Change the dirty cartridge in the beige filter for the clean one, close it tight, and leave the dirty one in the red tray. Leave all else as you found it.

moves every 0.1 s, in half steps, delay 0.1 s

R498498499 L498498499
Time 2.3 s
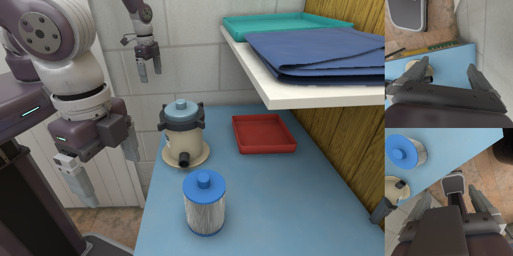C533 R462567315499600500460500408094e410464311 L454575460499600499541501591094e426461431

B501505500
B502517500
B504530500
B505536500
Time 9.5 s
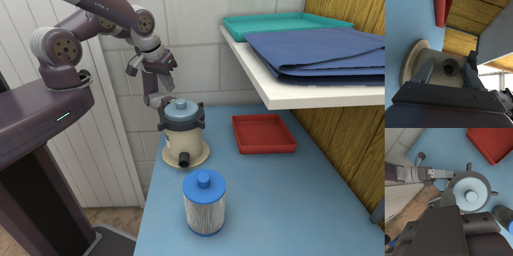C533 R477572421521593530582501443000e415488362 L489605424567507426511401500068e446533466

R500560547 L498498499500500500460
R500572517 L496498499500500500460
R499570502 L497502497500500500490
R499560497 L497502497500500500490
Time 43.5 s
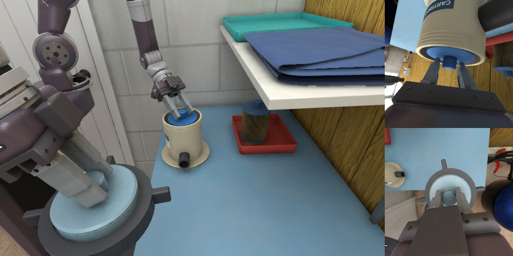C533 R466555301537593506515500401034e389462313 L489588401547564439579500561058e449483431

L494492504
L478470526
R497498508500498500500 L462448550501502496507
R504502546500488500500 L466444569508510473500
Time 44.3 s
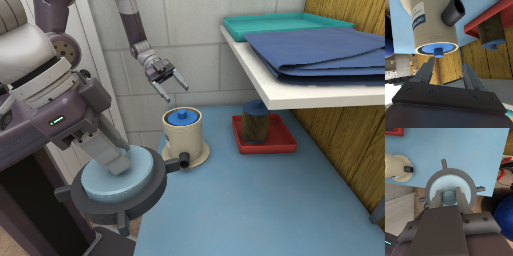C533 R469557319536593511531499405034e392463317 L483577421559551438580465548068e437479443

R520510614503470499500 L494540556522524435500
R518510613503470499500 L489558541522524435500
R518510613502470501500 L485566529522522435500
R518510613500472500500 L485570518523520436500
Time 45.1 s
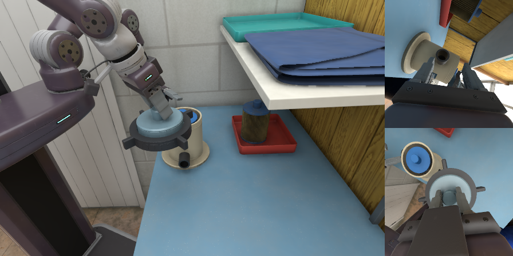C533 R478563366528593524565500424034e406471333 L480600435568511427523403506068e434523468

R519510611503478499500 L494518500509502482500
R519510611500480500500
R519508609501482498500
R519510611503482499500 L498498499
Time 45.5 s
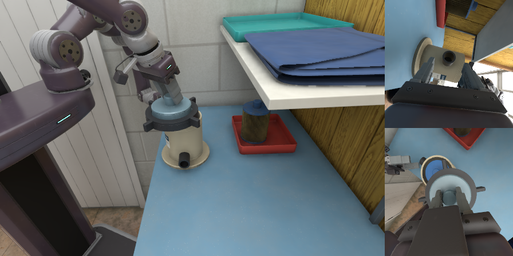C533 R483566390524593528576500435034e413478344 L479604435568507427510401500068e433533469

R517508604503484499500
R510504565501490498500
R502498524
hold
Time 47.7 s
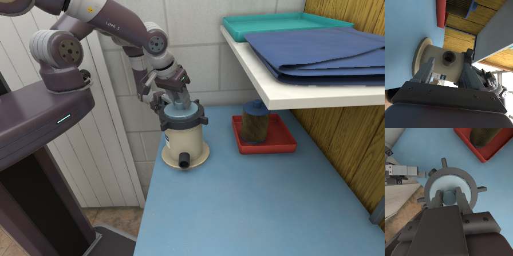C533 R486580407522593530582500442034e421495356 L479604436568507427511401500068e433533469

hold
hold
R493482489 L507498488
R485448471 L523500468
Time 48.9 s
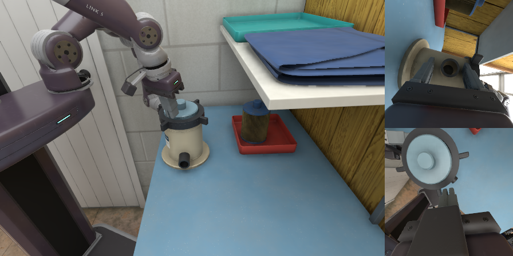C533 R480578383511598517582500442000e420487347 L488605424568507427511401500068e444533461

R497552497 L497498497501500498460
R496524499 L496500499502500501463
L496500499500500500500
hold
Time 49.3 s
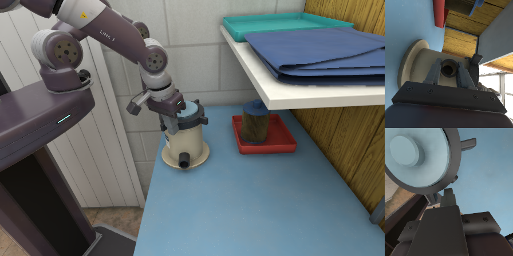C533 R480590382509599514582501442000e423493349 L489605424568508427511401500038e444533461

hold
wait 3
R496496499
hold
hold
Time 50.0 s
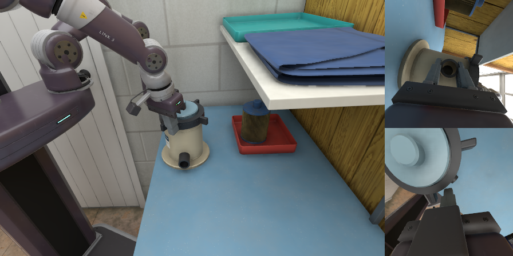C533 R480590382510598514582500442000e423493349 L489605424568508427511401500037e444533461

hold
R465498515503506497500
R435498532507512494500
R424498544507516494500
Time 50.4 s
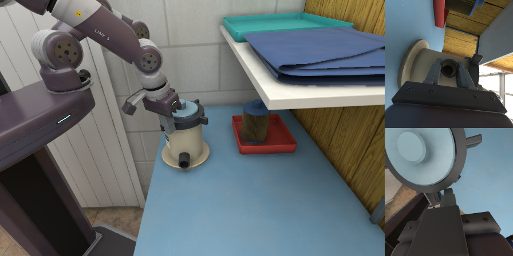C533 R476590384511598516580500440000e421491349 L489605424568508427511401500037e444533461

R428498557508516495500
R441498568508516495500
R455498577507514494500
R475500585505508498500
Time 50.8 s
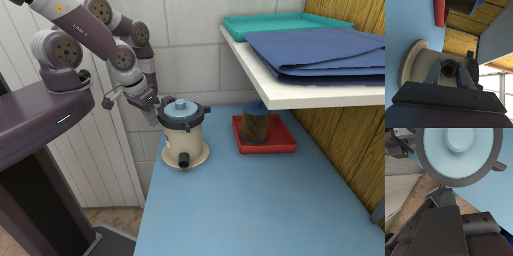C533 R463590396518596519572500431000e412486354 L489605424568508427511401499037e444533461

R493500589
R514500584
R532498580
R547498569
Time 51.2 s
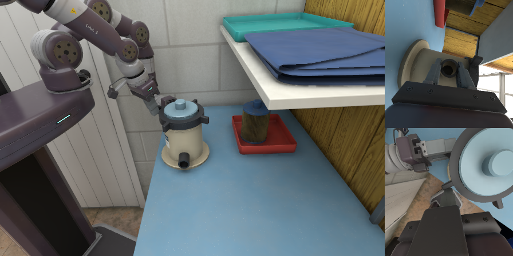C533 R463590414519596519570500429000e411491364 L488605424568508427511401499037e444533461

R555498559
R547498541
R532492524
R509460503
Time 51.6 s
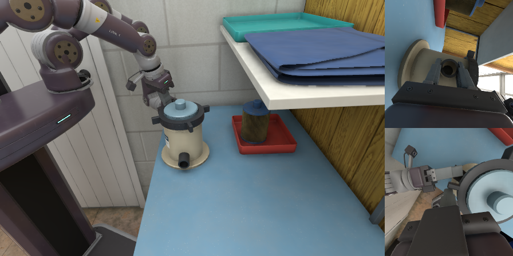C533 R473590425519596519571500429000e416503370 L488605424568508427511401499037e444532461

R495430479501500498500
R489438443
R493466414
R501484398
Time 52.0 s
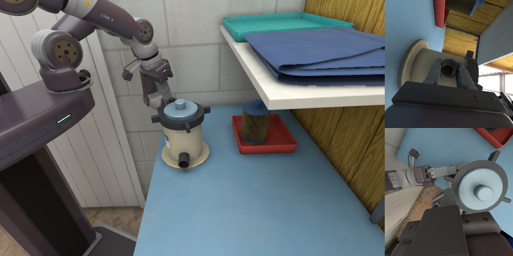C533 R473579419520596520571500429000e415495367 L488605424568508427511401500037e444533461

R512490398
R532494407
R553498419
R572502437
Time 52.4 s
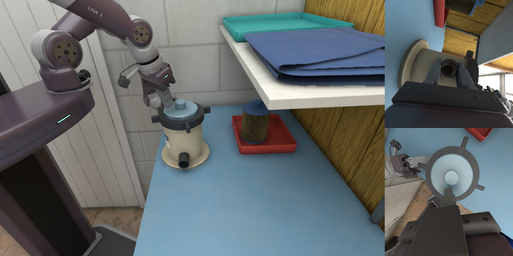C533 R478577399520596520571501429000e415487355 L488605424568508427511401500037e444533461

R584504450498502499500
R587512462
R579524470
R549550482
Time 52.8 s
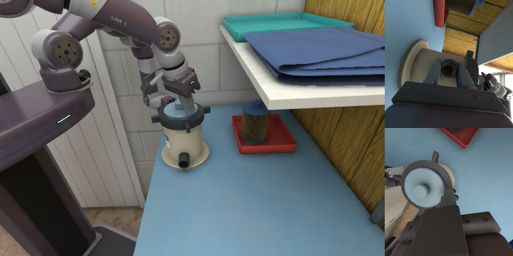C533 R495579390519596519570500429000e425495351 L488605424568508427511401500037e444533461

R512568490501500498500
R472552477
R441520459
R418500461
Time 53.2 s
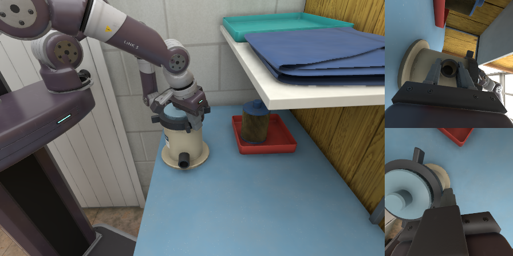C533 R496590385520596520570500429000e430503350 L488605424568508427511401500037e444533461

R406500476
R404500501
R408500524499498502500
R414500543
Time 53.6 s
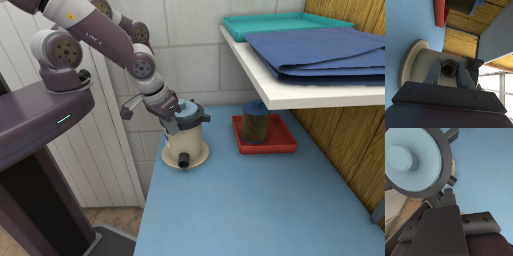C533 R478590382520596520570500429000e420490347 L488605424568508427511401500037e444533461

R425500558
R436500570
R446500578
R468498586
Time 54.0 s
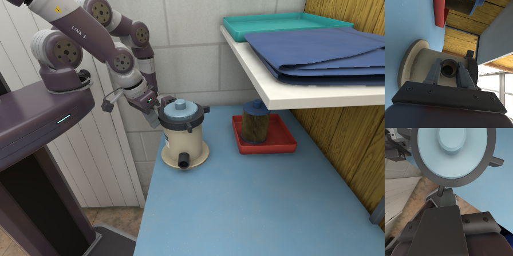C533 R463590395520596519570500429000e412486354 L488605424568508427511401500037e444533461

R488498591
R512498590
R531498584
R548498573
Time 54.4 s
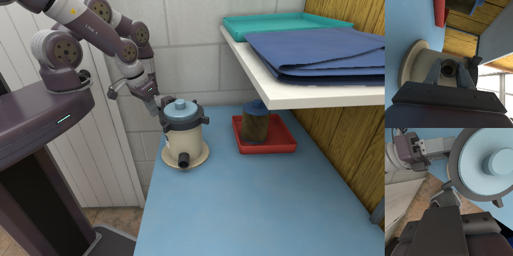C533 R463590414519596519571500429000e411491364 L488605424568508427511401500037e444533461

R556498563
R550500544
R533492527
R510460502
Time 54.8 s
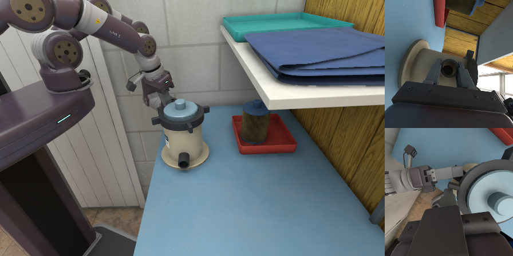C533 R473591425519596519571500429000e416504371 L488605424568508427511401500037e444533461

R495430479
R489438443
R493464414
R502484401
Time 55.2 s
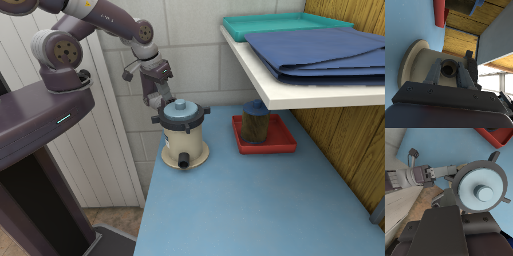C533 R473580419520596520571500429000e415496367 L488605424568508427511401500038e444533461

R511492400
R532496407
R554498418497502501500
R573500435
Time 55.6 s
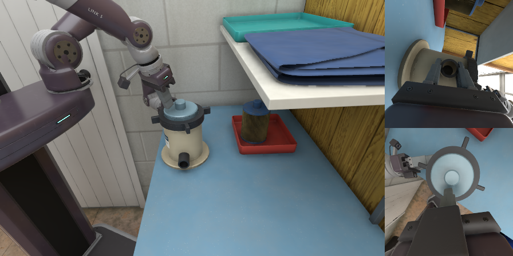C533 R478578399520596520571500429000e415487356 L488605424568508427511401500037e444533461

R584504452
R586512463
R581524470501500498500
R549550482
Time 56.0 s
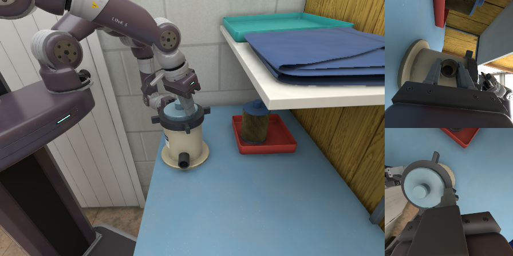C533 R495580390519596519571501429000e425496351 L488605424568508427511401500037e444533461

R513570488
R473552475
R441520459
R418500461
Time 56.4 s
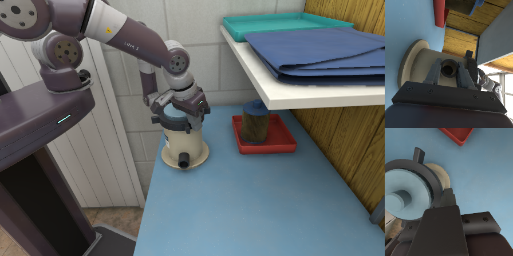C533 R496590385520596520571500429000e430504350 L488605424568508427511401500037e444533461

R408500477
R406500501
R406500523
R414500543
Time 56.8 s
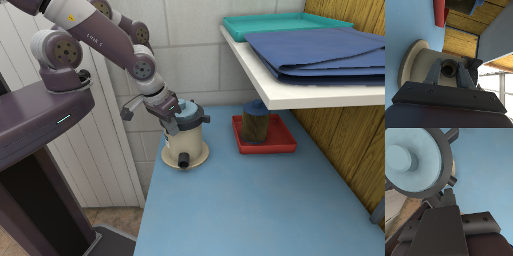C533 R478591382520596520570500429000e420490347 L488605424568508427511401500038e444533461

R425500558
R436500570
R448500577
R468498586
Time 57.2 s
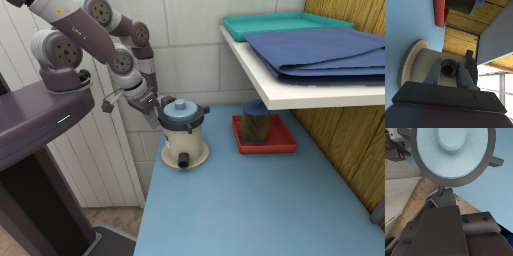C533 R463591395520596519570500429000e412486354 L488605424568508427511401500037e444533461

R485498586
R494498556
hold
R499498502
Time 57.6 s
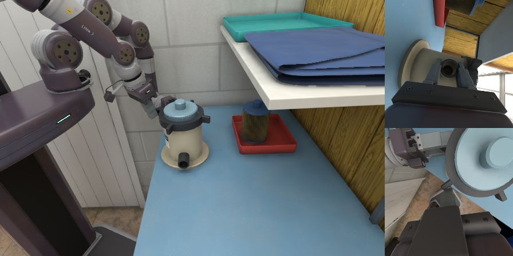C533 R460591409520596519570500429000e410490362 L488605424568508427511401499037e444533461

hold
R502500505
R515500533
R532500563
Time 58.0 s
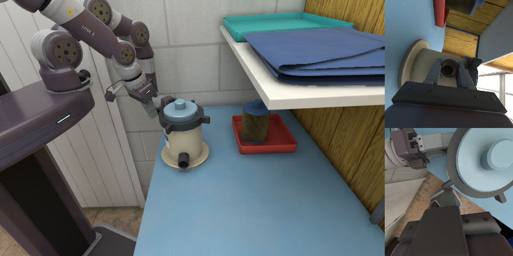C533 R461591410520596519570500429000e410490363 L488605424568508427511401500037e444533461

R548498571
R556498561
R548498543
R531492526
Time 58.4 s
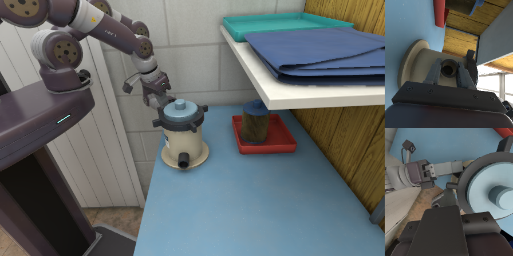C533 R471591424519596519570500429000e415501370 L488605424568508427511401500037e444533461

R506458502
R487428478
R470436442
R463462414
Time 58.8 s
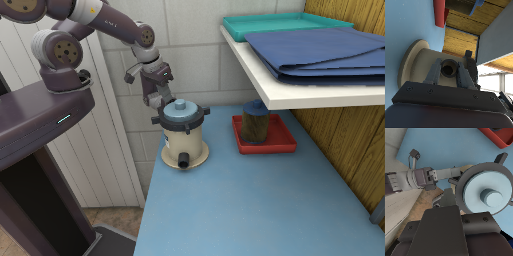C533 R472582423520596520570500429000e415499369 L488605424568508427511401500037e444533461

R468484396
R476496391
R485510390
R492522401
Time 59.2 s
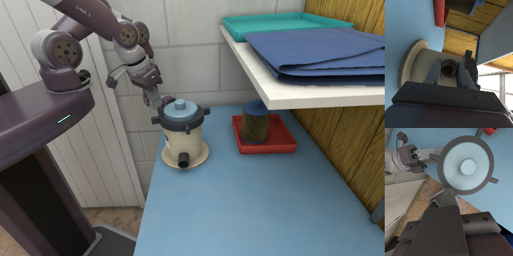C533 R467579402520596520570500429000e410484357 L488605424568507427511401500038e444533461

R494552434
R493574474
R479556518
R466520547
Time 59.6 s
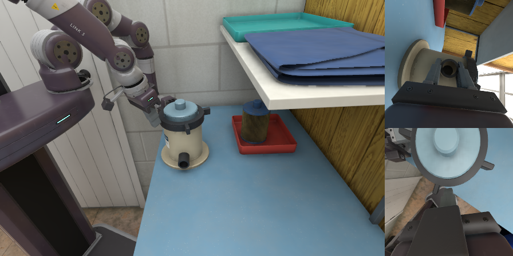C533 R466590392519596520570500429000e412485352 L488605424568508427511401500037e444533461

R468502565
R480500572
R498500574
R512498572
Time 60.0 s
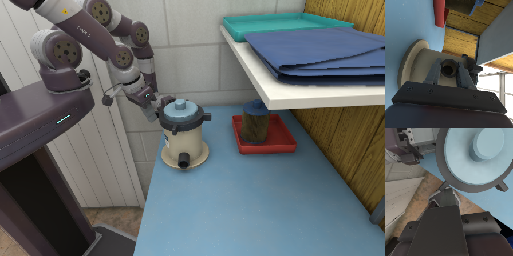C533 R461591406520596519570500429000e410488360 L488605424568508427511401500037e444533461

R516498555
R516498538
R517498528
R517496523
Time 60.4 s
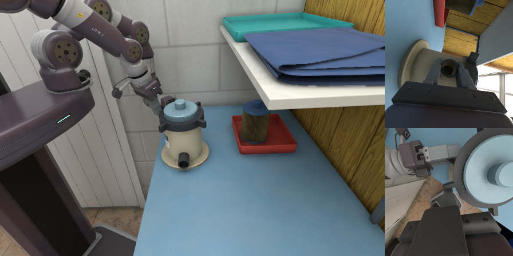C533 R464591416519596519570500429000e412494366 L488605424568508427511401500037e444533461

R515496516
hold
hold
hold
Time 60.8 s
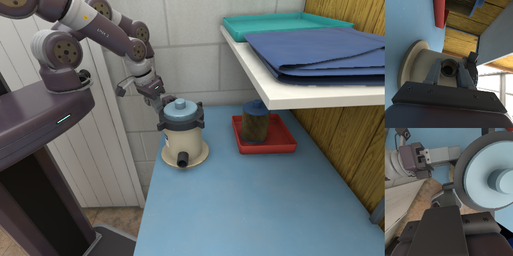C533 R465592418518597518570500429000e413497368 L489605425567508427511401499038e444533462

R498494495
R489486483 L495500492498498499530
R487454483
R493416485 L492498497
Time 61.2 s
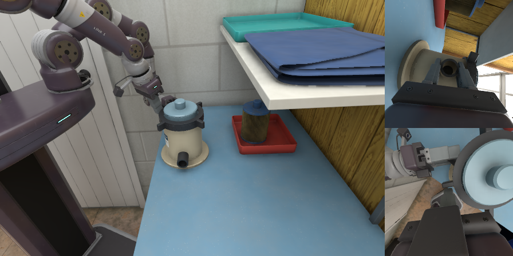C533 R464590416519596519570500429000e412495367 L489605424568508427511401499055e444532461

R496402475 L475494523
R497410456500498500540 L451490546
R494440430500496500540 L435484549
R492468405499498502540 L429478538
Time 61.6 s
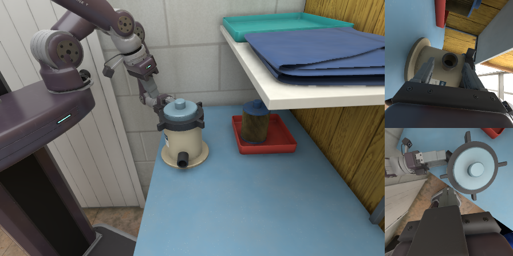C533 R464572410520596520571500430018e407483360 L482604430568507427511401500067e439533465

R494482389497498501540 L425468517
R495484385497500501540 L430464500
R496486390500500500521 L456474492
R496486390500502500500 L482488496
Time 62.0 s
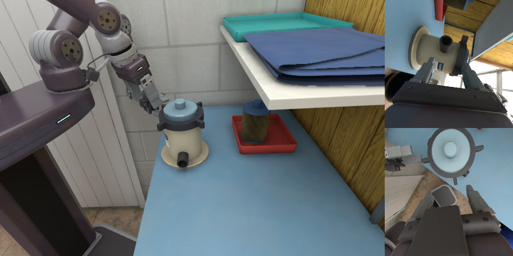C533 R463568388519596520572500430093e404473347 L467598433569507428511401500067e426527471

R496488390497502501500
R496488396497504501500
R497492433
R498496471
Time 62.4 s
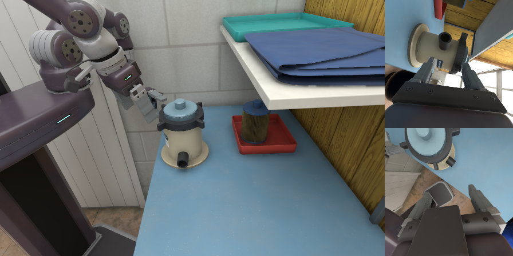C533 R462565368520596521571501429093e400468336 L467598433568507427511401500067e424526471

R498500493
hold
hold
hold
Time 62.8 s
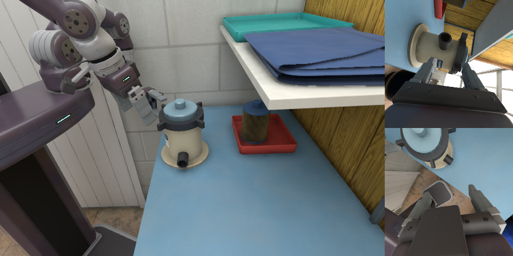C533 R462565366520596520570500429093e399468334 L467598433568507427511401500067e424526471

hold
R500500496 L499500497
R500500496 L499500497
hold
hold
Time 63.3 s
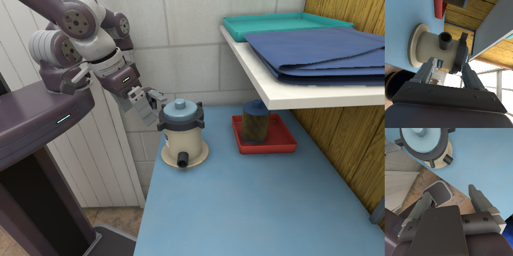C533 R462565366520596520570500429093e399468334 L467598433568507427511401500067e424526471

hold
hold
hold
hold
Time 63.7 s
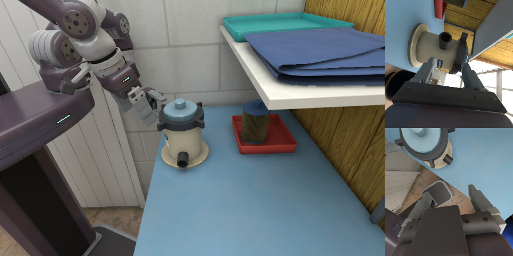C533 R462565366520596520570500429093e399468334 L467598433568507427511401500067e424526471

hold
hold
hold
hold
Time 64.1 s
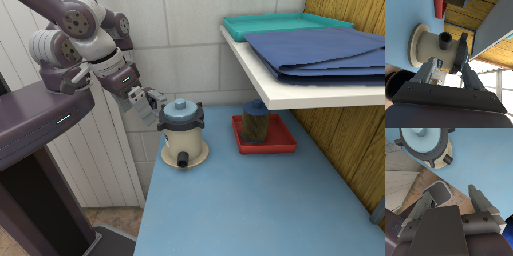C533 R462565366520596520570500429093e399468334 L467598433568507427511401500067e424526471

done
